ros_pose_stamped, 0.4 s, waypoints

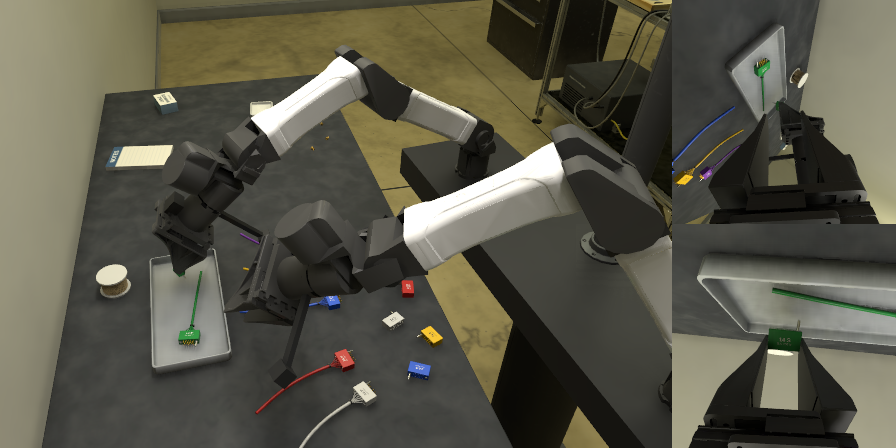R 679 -210 48, 69 -14 -71, 16 99 -4, 31. L 611 28 135, 57 -64 -52, 68 0 74, 34. Camera 665 611 736, -25 -75 -61, -95 31 0
right_pose: {position: {x: 0.6792, y: -0.2095, z: 0.0476}, orientation: {x: 0.068, y: 0.923, z: -0.047, w: 0.375}}
right_gripper: {position: 0.0311}
left_pose: {position: {x: 0.6108, y: 0.0278, z: 0.1353}, orientation: {x: 0.706, y: 0.513, z: 0.049, w: 0.486}}
left_gripper: {position: 0.0339}

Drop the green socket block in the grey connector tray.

right_pose: {position: {x: 0.6796, y: -0.2094, z: 0.0474}, orientation: {x: 0.068, y: 0.923, z: -0.047, w: 0.375}}
right_gripper: {position: 0.0211}
left_pose: {position: {x: 0.5938, y: 0.0448, z: 0.1498}, orientation: {x: 0.706, y: 0.509, z: 0.050, w: 0.490}}
